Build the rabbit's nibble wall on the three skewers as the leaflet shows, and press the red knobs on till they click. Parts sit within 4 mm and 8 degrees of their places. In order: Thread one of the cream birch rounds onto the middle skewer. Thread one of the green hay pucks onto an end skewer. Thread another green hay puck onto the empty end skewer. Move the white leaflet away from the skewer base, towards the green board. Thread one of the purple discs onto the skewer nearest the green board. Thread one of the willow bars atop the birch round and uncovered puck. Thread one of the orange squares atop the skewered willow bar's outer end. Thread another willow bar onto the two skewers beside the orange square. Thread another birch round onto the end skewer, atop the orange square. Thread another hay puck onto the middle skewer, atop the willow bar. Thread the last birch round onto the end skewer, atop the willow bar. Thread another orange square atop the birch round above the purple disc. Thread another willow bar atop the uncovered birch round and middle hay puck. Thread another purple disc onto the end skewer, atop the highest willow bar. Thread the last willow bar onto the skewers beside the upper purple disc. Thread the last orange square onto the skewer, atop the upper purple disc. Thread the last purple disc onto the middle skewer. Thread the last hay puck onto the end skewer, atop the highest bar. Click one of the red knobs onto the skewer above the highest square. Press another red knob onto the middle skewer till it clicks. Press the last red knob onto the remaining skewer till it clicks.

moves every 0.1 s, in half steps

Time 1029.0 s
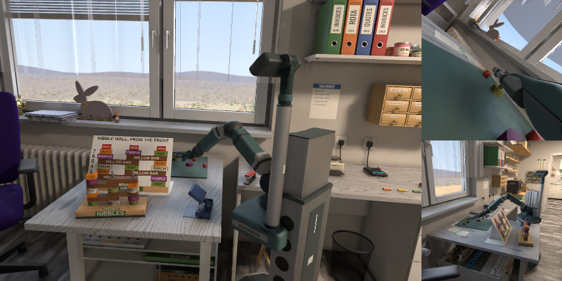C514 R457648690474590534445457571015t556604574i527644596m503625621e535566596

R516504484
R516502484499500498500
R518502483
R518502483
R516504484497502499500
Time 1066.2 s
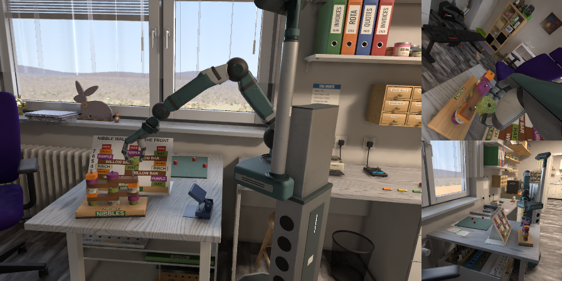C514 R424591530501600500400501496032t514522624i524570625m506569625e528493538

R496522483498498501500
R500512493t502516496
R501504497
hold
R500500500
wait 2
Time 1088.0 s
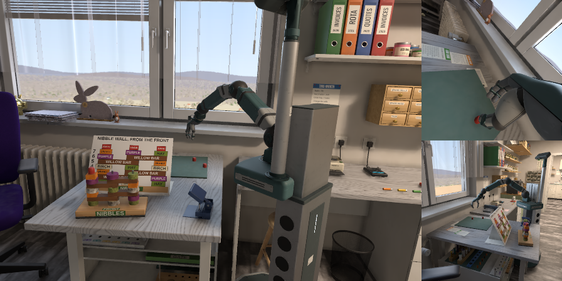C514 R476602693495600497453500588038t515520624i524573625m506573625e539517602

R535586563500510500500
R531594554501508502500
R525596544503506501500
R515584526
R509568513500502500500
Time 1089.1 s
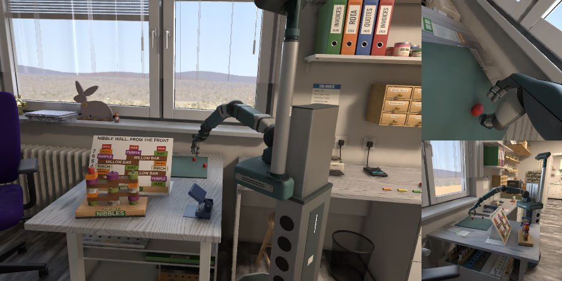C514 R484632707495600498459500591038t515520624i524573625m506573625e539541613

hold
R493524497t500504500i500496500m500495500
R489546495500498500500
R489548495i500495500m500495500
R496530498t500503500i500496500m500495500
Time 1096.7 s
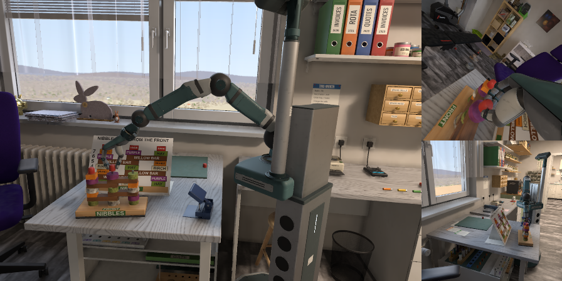C514 R402597526498600496400498500016t515530624i525563625m507559625e512509537

R500516500
hold
hold
R500504500
R500494500
R500484500
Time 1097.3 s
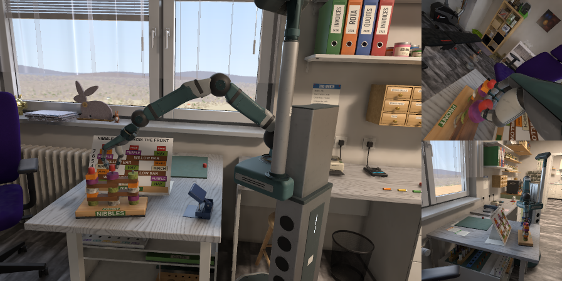C514 R402597526499600496400499500016t515530624i525563625m507559625e512509537

R503474501t505531486m499487493
R503476501
R500484500
hold
hold
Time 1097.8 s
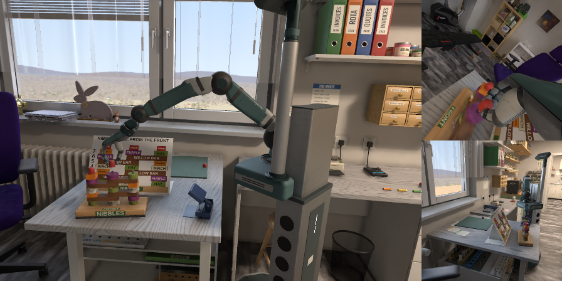C514 R402592526499600496400499500016t516530623i525563625m507559625e513507537

hold
hold
hold
R501512502504496502500
R501522502505494504500
R501522502504494502500
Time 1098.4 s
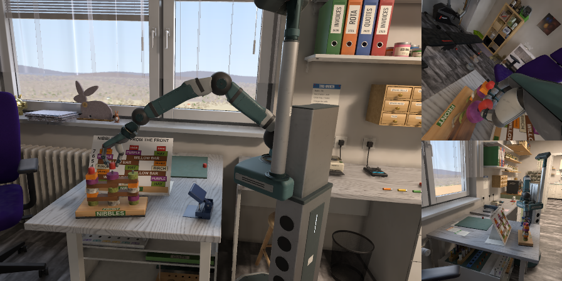C514 R402595527497600498400497497016t516530623i525563625m507559625e513507537

R500514500501498502500
R500512500
R500512500
R500512500
R503514501
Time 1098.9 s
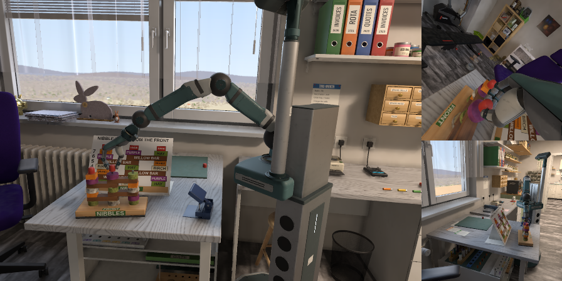C514 R402597527496600498400496497016t516530623i525563625m507559624e512508537

R502514499
Rt504531487i496480492m499488495
R502504499
hold
hold
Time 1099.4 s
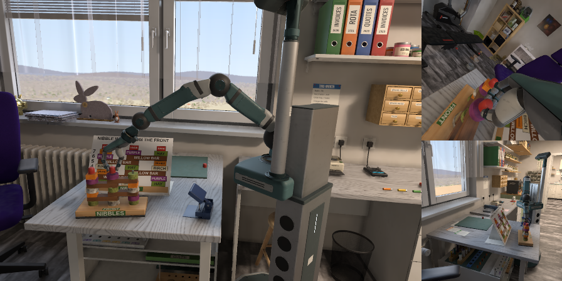C514 R402599527497600498400497497016t516530623i525563625m507559625e512509537

R502504499
R502508499
R502512499
R502516499
R502520499
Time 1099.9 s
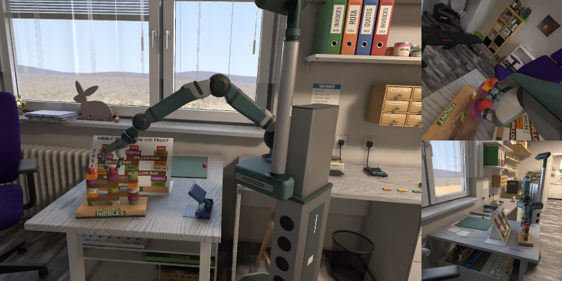C514 R402600527496600498400496497015t516530623i525563625m507559625e511509537

R502522499
R502524499
R502524499t503531487i496483494m498486493
hold
hold
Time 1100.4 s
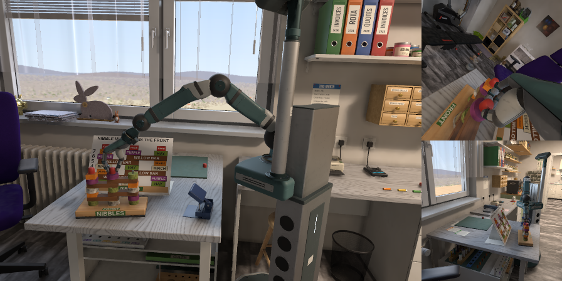C514 R402600527496600498400495497014t515531623i525563625m504557624e511510537

R502516499
R502510499
R500506500
R500502500
R500500500
hold
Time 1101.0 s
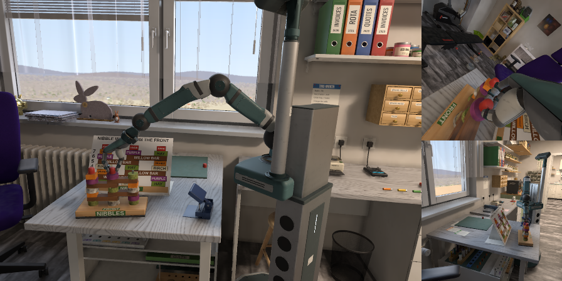C514 R402600527497600498400497497014t515531623i525563626m504557624e511509537

R502500499
hold
R500500500
hold
hold
R500498500
R500496500
hold
R502494499
hold
hold
hold
Ri496481493
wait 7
R500496500t502519494i497488496m501492496
Rt500503499i499498499m500499499
Rt500498500i500502500m500502500
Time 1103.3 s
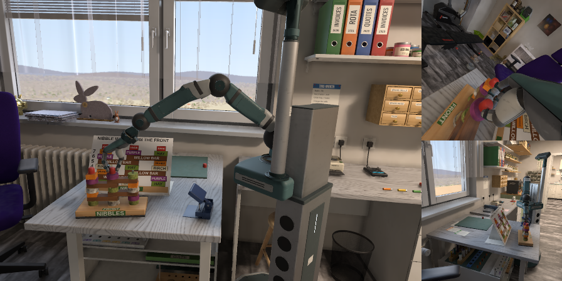C514 R402600527497600498400497497016t515530624i525565626m504558624e512509537

R502494499t500497500i500504500m499504500
R502488499t500493500i500507500m500510500
R501482502t500489500i499509499m501515500
R502468503t500493501i499506500m502512501
R506450508i499502500m502506501
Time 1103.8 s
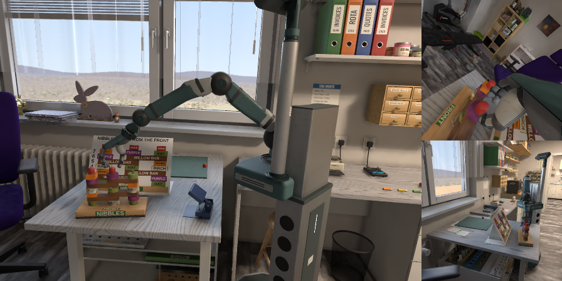C514 R402595527497600498400497497039t515520624i524574625m505573625e513507537

R513426520500502500500
R525412536500506500500
R538410552500508500500m501499500
R545420563500510500500
R552434573501512497500
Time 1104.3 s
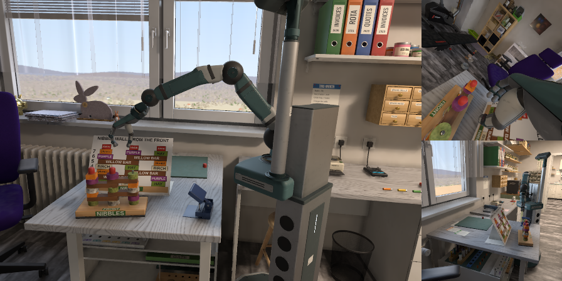C514 R411574539496600499400496503038t515520624i524574626m506573625e524496541

R557446580501514497500
R561458587501516497500
R563466590500516500500
R567472592502518499500
R568478594501518497500
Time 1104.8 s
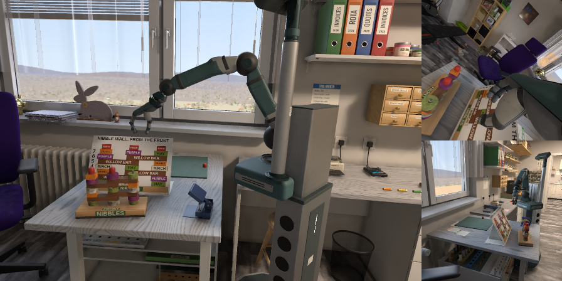C514 R427564560496600499402497518038t515520625i524574626m506573625e540486546

R568486594501518497500
R567492595501520497500
R570496595501520497500
R570500595501522497500
R568506597502522499500
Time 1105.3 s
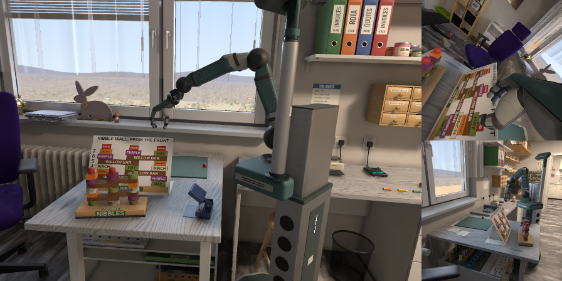C514 R445563583497600499406498535038t515520625i524574626m506573625e552482549

R567512599502522499500
R566516598502522499500
R566518598501524497500
R566522598501524497500
R565528599501522497500
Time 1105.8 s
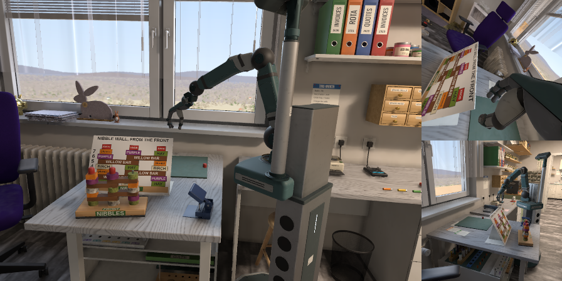C514 R461567607498600500415499553038t515520625i524574626m506573625e558481552

R563532597502522499500
R561536597502522499500
R561540597500522500500
R558544596500522500500
R557548594500522500500
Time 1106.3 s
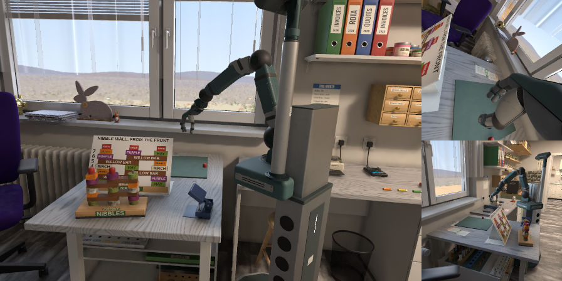C514 R476577630499600500428499569038t515520625i524574626m506573625e557482559

R554550594502520499500
R553554592502518499500
R552558591502518499500
R551564589500518500500
R548568586500516500500
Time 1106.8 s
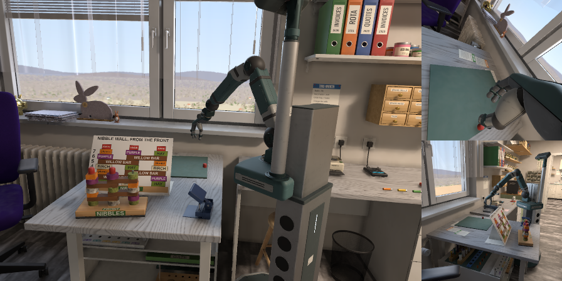C514 R488592653499600500440500580038t515520625i524574626m506573625e553488573

R547574580502516499500
R544578576502514499500
R540584570502512499500
R537590565502512499500
R531596554500510500500
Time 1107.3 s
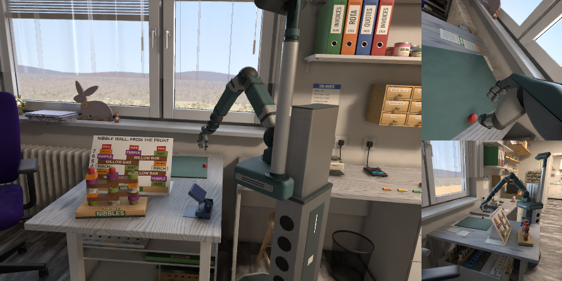C514 R498613670500600499450500587038t515520625i524574626m506573625e549499589

R525598544500508500500
R517588529
R510570515503502501500
R504546507
R502528503
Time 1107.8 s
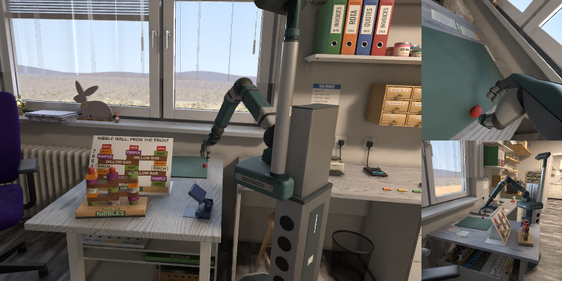C514 R501631675500600500453500588038t515520625i524574626m506573625e546511601

R501514502
hold
R500502500
hold
hold
hold
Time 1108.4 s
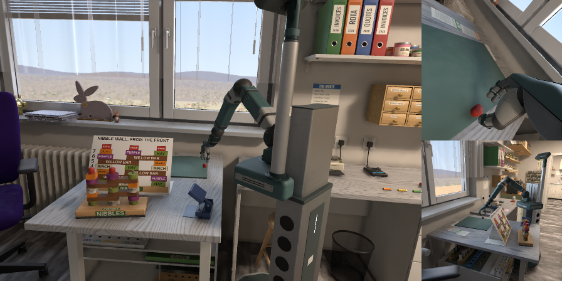C514 R501632676500600500453500588038t515520625i524574626m506573625e545513602

R497524495t500505500i500494500m500495500
R494546492500498500500
R496546493t500505500i500494500m500495500
R498530497t500505500i500494500m500495500
Rt500505500i500494500m500495500
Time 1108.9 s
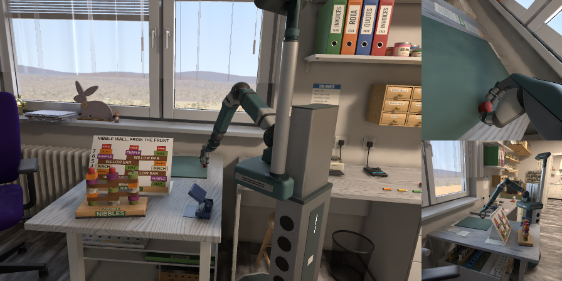C514 R501640674500600500452500588026t515526625i524566626m506567625e543518604

R500506500t500505500i500494500m500495500
Rt499500500i500494500m500495500
R500500500t500507498i499496499m500497499
Rt502521493i498491496m499492496
Rt504534486i497486494m499487493
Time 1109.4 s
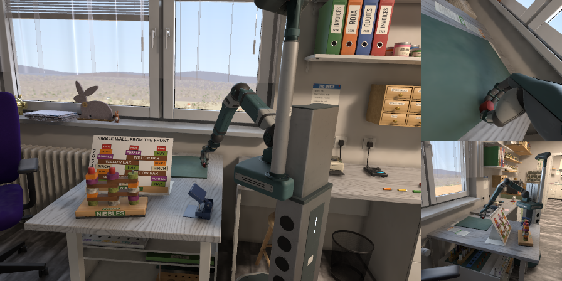C514 R500641674500600500452500588019t515528624i524562626m506562625e543518604

Rt504535484i497483493m499485492
R500498500t504534485i497482493m500484493
R500492500
R500484500
R500468493m498484492
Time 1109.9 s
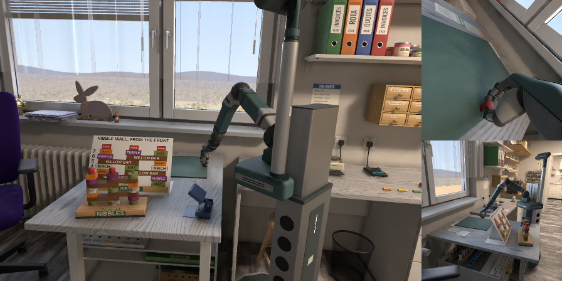C514 R500639674500600500452500588017t515530624i524562625m507562625e543517604

R498454482500498500500
R492436460500494500500
R489428437499492498500
R486430418499490498500
R486438408500488500500
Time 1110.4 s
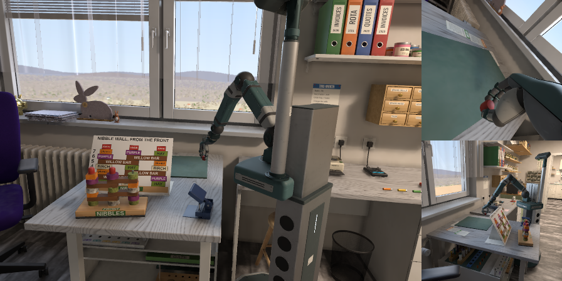C514 R499624662500600500448500585016t515531624i524562625m505562625e546503592

R484446402500486500500
R483450400499486498500
R483454396497484499500
R481458394497484499500
R480460393497482499500
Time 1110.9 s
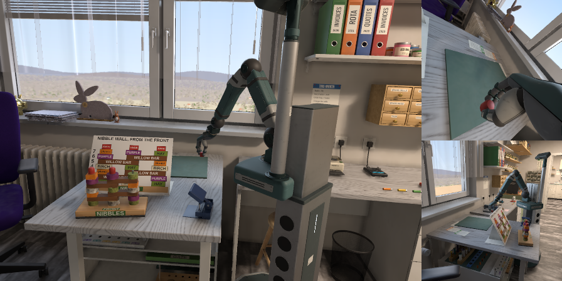C514 R495611637500600501437499578016t515531624i524562625m505562625e550489575

R480460393497482499500
R478462392498480501500
R476464393500478500500
R471466394499476498500
R468466392497474499500
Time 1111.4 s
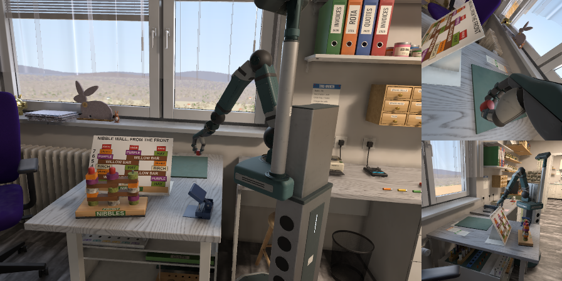C514 R490602611500600501424499564016t515531624i524562625m505562625e558482558

R460468392497474499500
R457468394498472501500
R449470397498472501500
R440474398497470499500
R433478401497470499500
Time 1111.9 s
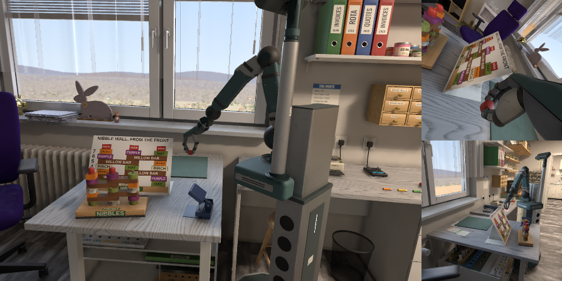C514 R480594586500600501410500544016t515531624i524562625m505562625e563479548

R428478404498472501500t503533486i497481493
R424482406498474501500
R421484409498474501500
R418490411498476501500
R416492412498478501500
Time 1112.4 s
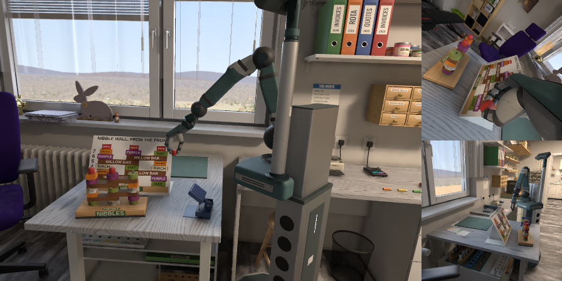C514 R461589564500600501402500522016t514531624i525562625m505562625e556480546

R416494415498478501500
R416496415498480501500
R416498415498482501500
R414502416498482501500
R417508416498484501500
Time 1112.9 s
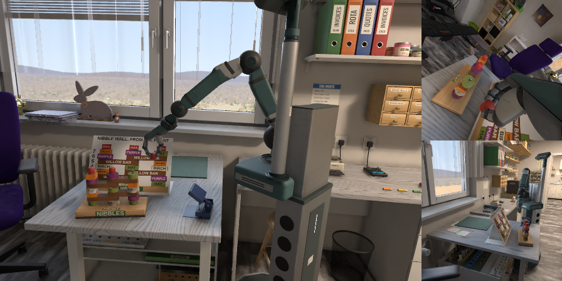C514 R439588544500600500400500505016t514531624i525562625m505562625e541486542

R421514419498484501500
R434516431499488503500
R450518447499490503500t505533486i496481492
R469518468
R485518481
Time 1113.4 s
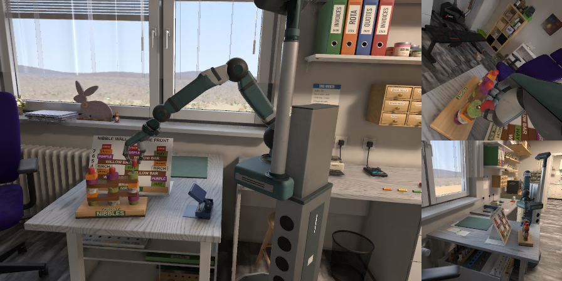C514 R424593529500600500400500495016t514531624i524562625m505562625e528493538

R494510492500498500500
R498504497
hold
hold
hold
R500506500497502502500
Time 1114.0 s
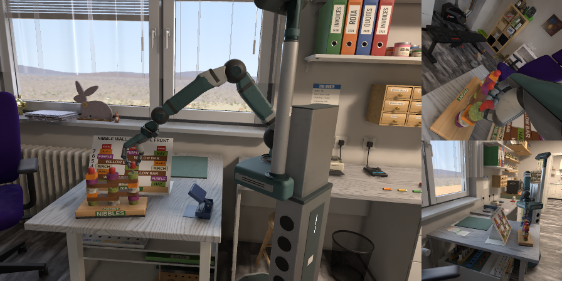C514 R424594528500600500400500494016t514531624i524562625m505562625e527494538

R499510498497504502500
R499512498
R500512500
R502512499
R500512500
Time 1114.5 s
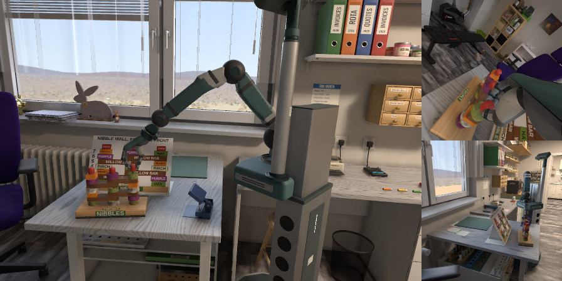C514 R423597528499600499400499496016t514531624i524562625m505562625e526495538

R500512500
R501514502
hold
R502502499
hold
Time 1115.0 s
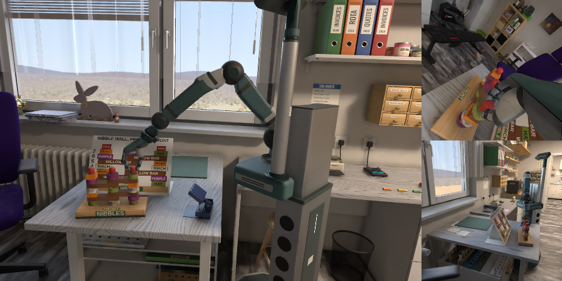C514 R423599528499600499400499496016t514531624i524562625m505562625e525496538

Ri497480491m501485493
R502500499
R502504499
R502510499
R503514498
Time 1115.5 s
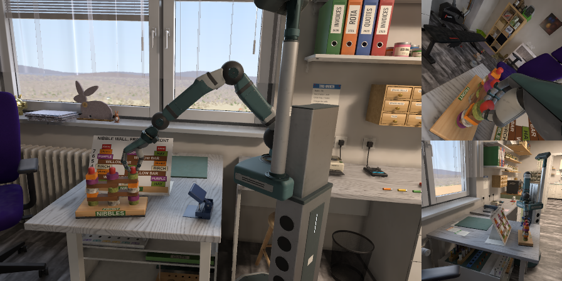C514 R423600528499600499400499496016t513530624i526560625m507563625e524496538

R503516498500500500500t508533485
R503520498
R503524498
R502526499
Rt506534485i495484494m498484493
